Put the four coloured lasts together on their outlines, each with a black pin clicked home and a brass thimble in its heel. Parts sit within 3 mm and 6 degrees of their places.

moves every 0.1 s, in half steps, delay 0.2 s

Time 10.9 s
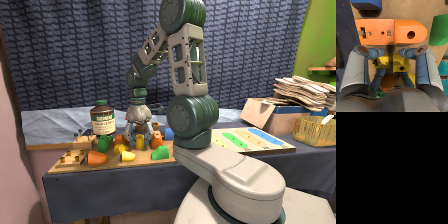C515 R469575406500600500442500419056t500462657i537500657m500537657r462500657e509466364

Rt500512495i482500493m500482493r519500493
Rt500514495i480500493m500480493r521500492
hold
Rt500512496
Ri483500494
Rr520500493
hold
R500494500
R500482500
R500462500
R500440500
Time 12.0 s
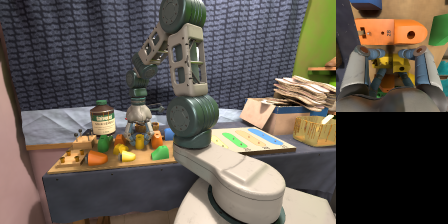C515 R469574406499600500442500419054t500463656i535500656m500535656r463500657e510466363

R504426500
R512422499
R528432499
R548448497
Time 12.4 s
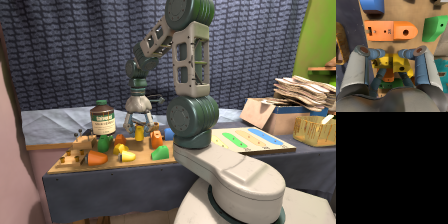C515 R470559406499600500442500419054t500463656i535500656m500535656r463500657e516465358

R572464496
R592480496e550506459
R604492495
R608500495
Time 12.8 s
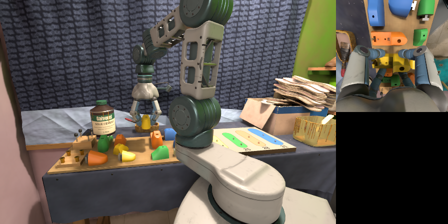C515 R482551406499600500442500419054t500463656i535500656m500535656r463500657e526466350

R610500494
R610500494498500498500m499483494
R610500494
R610500494
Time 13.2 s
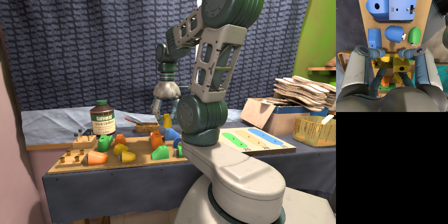C515 R504551405499600500442500419054t500463656i535500656m500535656r463500657e537469340

R610500494
R610502494m499483494r520500492
R608510495m499483494
R606524495m499483494
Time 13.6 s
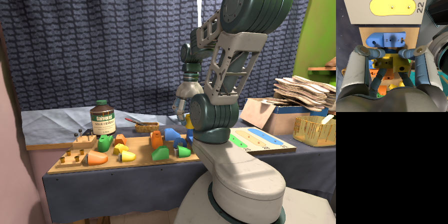C515 R530551403499600500442499419054t500463656i535500656m500535656r463500656e543473334

R584528499500498498500m499483494e537496506
R550524501m498483494e580490514
R526518499m498483494e598488514
R518516498m498483494e582488514
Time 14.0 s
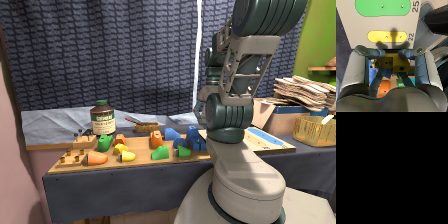C515 R547556403499600499442499418054t500463656i535500656m500535656r463500656e552472334

R514514499m498483494e556490514
R514514499m498483494e539490512
R516516498m498483494e529492511
R518516498m498483494r520499492e523492512
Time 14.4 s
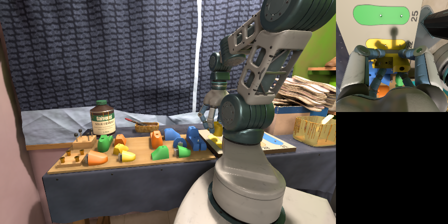C515 R551559402500600499442499418054t500463656i535500656m500535656r463500656e566470336

R522522500m498483494r520499492e526490515
R526532499m498483494r520499492e529486523
R522534498m498483494r520499492e525488524
R510524499m498483494r520499492e514494517
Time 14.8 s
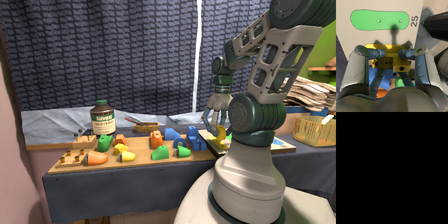C515 R556565402500600499442499418054t500463656i535500656m500535656r463500656e571468340

R502512500i484499495m498483494r520499492e505498510
Ri484499495m498483494r520499492e502500502
Ri483499494m498483494r520499492
Ri483499494m498483494r520499492
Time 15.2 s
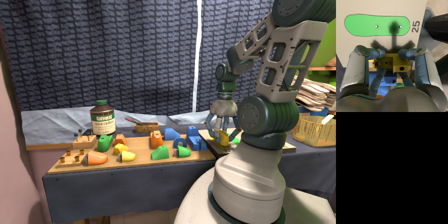C515 R557568402500600499443499418054t500463656i536500656m500535656r464500656e573466342

Ri483499494m498483494r520499492
Ri483499494m498483494r520499492
R500502500498500500500i483499494m498483494r520499492
R500504500i483499494m498483494r520499492
R500508500i483499494m498483494r520499492e505496512
R500510500i483499494m498483494r521499492e507496513
